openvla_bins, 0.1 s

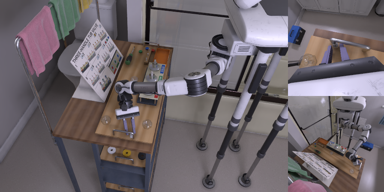R -66 176 1306, 16 98 9, -97 17 -19, 24. Camera 1096, 2 -69 -72

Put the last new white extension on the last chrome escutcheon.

128 129 128 128 128 128 56
